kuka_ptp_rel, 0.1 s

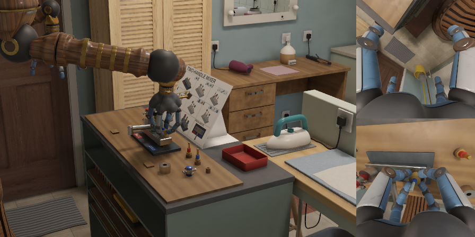R joints 32 82 -106 98 83 -65 -157, 661 -27 105, 0 19 -98, -71 -69 -13, 31, tips 0 -27 180, 24 -2 178, 0 24 178, -27 0 179. L joints -73 -66 101 143 83 -115 122, 343 487 283, 0 0 -100, 0 -100 0, 195, tips 0 110 179, 110 0 179, 0 -110 179, -110 0 179. Torso joints 453. Base. Camera -132 -1830 884, 40 85 -35, 90 -43 -1

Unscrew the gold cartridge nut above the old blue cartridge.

R: PTP_REL {A1 0.00, A2 -0.07, A3 0.25, A4 -0.21, A5 0.41, A6 -0.28, A7 0.96}
R: GRIP(39.3)
R: SET_thumb({thumb_x 0.0, thumb_y -2.9, thumb_z -1.2})
R: SET_index({index_x 3.4, index_y 1.0, index_z 0.0})
R: SET_middle({middle_x 0.0, middle_y 4.7, middle_z 0.0})
R: SET_ring({ring_x -4.1, ring_y 0.0, ring_z -1.0})
